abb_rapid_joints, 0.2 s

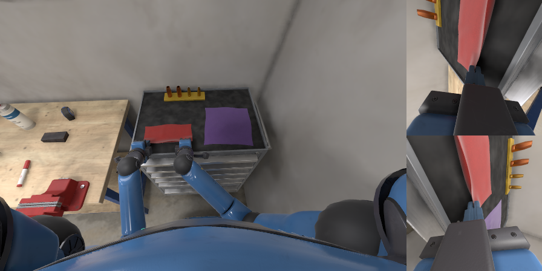R joints -48 3 105 -38 -71 -42, 508 58 979, 80 0 -60, 60 0 80, 2. L joints 9 -15 124 9 -56 -100, 507 258 979, 80 1 -60, -60 -1 -80, 2. Torso joints 744. Base. Camera 100 -3 1657, 54 -3 -84, -5 -100 0
T_ROB_R: MoveAbsJ [-47.5,3.3,105.2,-38.3,-71.3,-42.4], vmax, fine, tool0;
T_ROB_R: g_MoveTo 2.2;
T_ROB_L: MoveAbsJ [9.3,-15.3,123.8,8.6,-56.3,-99.9], vmax, fine, tool0;
T_ROB_L: g_MoveTo 2.4;
Set_torso [743.9];
Set_base [0.0,0.0,0.0];

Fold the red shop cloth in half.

T_ROB_R: MoveAbsJ [-47.6,3.3,105.1,-38.3,-71.3,-42.3], vmax, fine, tool0;
T_ROB_R: g_MoveTo 16.2;
T_ROB_L: MoveAbsJ [9.3,-15.2,123.7,8.6,-56.3,-99.9], vmax, fine, tool0;
T_ROB_L: g_MoveTo 16.4;
Set_base [0.1,0.0,0.0];
